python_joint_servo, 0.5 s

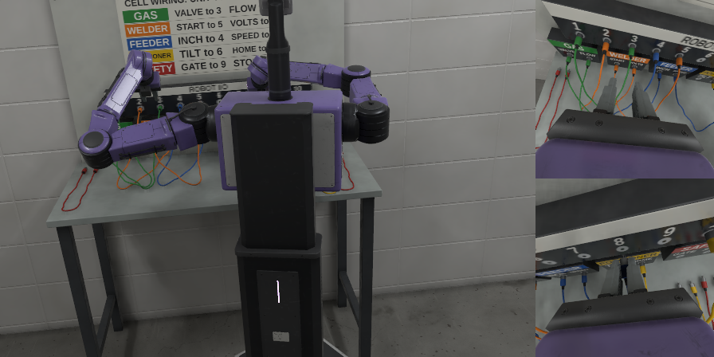R joints 98 -3 92 75 30 89 43, 595 155 1032, 68 17 -71, 24 -97 -1, 14. L joints 113 119 101 131 54 96 -4, 388 503 1106, 69 17 -71, 24 -97 0, 30. Torso joints 700. Base. Camera -1446 -211 1628, 90 16 -41, 15 -99 -6
right.servo_j([1.703, -0.050, 1.612, 1.307, 0.516, 1.555, 0.744])
right.gripper.move(0.014)
left.servo_j([1.970, 2.071, 1.771, 2.295, 0.936, 1.681, -0.067])
left.gripper.move(0.030)
torso.move(0.700)
base.move(0.000, 0.000, 0.000)

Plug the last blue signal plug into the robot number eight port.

right.servo_j([1.697, -0.051, 1.611, 1.301, 0.513, 1.546, 0.746])
right.gripper.move(0.000)
